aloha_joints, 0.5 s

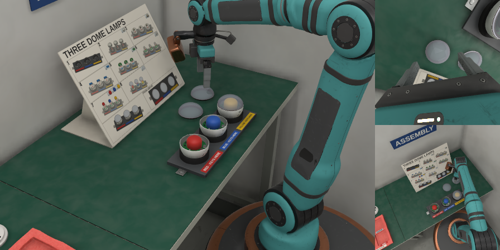R joints 4 -14 123 0 71 -64, 495 -33 873, 0 0 -100, -86 51 0, 97. Camera -503 890 1612, 63 -54 -57, -65 -76 0
[0.076, -0.247, 2.138, 0.001, 1.247, -1.109, 0.88]

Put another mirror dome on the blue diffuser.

[0.073, -0.228, 2.185, 0.001, 1.183, -1.114, 0.88]
